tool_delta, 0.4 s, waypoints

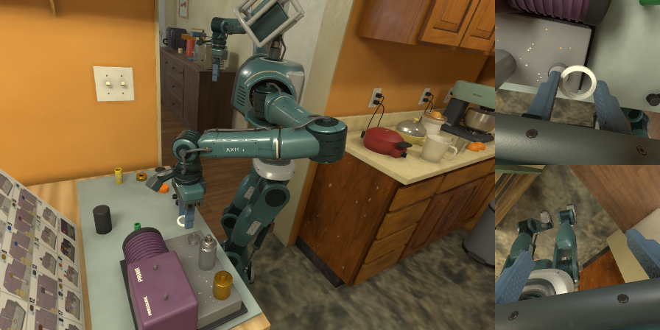R -113 258 1309, 0 100 0, -2 0 100, 110. L -99 478 562, -1 100 0, -47 -1 88, 41. Base. Camera 604, 6 47 88, 99 -13 0

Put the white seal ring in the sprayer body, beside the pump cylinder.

R500500500 L483476505500499495496
